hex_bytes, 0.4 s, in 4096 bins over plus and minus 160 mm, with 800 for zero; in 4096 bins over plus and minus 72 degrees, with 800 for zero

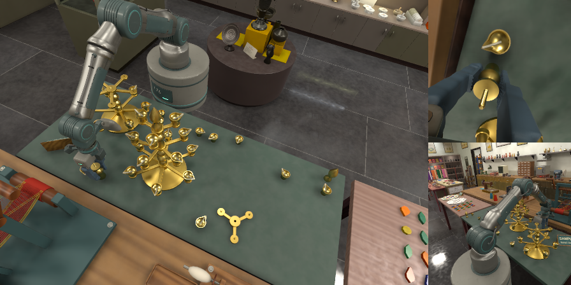R -375 840 457, 0 100 0, 26 0 97, 34. Base. Camera 878, 7 81 59, 100 -9 0

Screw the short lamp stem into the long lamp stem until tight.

7F68047767FA8017F1FF5800800800
